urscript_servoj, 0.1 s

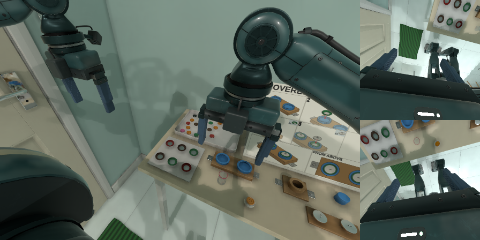R joints 90 2 -65 98 93 -115 97, 348 52 249, 0 0 -100, 0 -100 0, 110. L joints 23 113 1 119 122 -99 29, 292 391 297, 1 -3 -100, 3 -100 3, 110. Torso joints 326. Base. Camera 106 41 488, 70 37 -60, 47 -88 0
servoj([1.5659, 0.0279, -1.1275, 1.7039, 1.6285, -2.0102, 1.6879]) # right
rq_move(0) # right
servoj([0.4056, 1.9659, 0.0098, 2.0695, 2.1315, -1.7320, 0.5030]) # left
rq_move(0) # left
set_torso([0.326])
set_base([0.000, 0.000, 0.0000])

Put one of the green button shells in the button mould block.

servoj([1.5675, 0.0269, -1.1266, 1.7018, 1.6295, -2.0113, 1.6874]) # right
servoj([0.4542, 1.8831, -0.0569, 2.0358, 2.0857, -1.7390, 0.5308]) # left
